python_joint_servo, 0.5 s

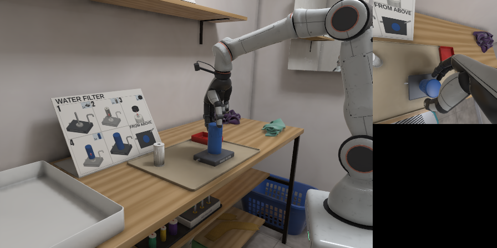R joints 25 9 97 -28 73 14, 541 -218 968, -22 33 -92, 51 -77 -40, 74, tips 21 19 177, 34 114 178, 8 114 178, -14 57 94, -30 55 84. Torso joints 406. Base. Camera 282 806 1240, 34 -91 -25, -93 -35 2
arm.servo_j([0.439, 0.156, 1.701, -0.497, 1.277, 0.246])
arm.gripper.move(0.074)
arm.move_thumb(0.021, 0.019, 0.177)
arm.move_index(0.034, 0.114, 0.178)
arm.move_middle(0.008, 0.114, 0.178)
arm.move_ring(-0.014, 0.057, 0.094)
arm.move_little(-0.030, 0.055, 0.084)
torso.move(0.406)
base.move(0.000, 0.000, 0.000)

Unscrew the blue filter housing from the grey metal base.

arm.servo_j([0.381, 0.175, 1.677, -0.718, 1.563, 1.200])
arm.move_thumb(0.021, 0.018, 0.177)
arm.move_index(0.034, 0.115, 0.178)
arm.move_ring(-0.014, 0.057, 0.093)
arm.move_little(-0.030, 0.056, 0.084)
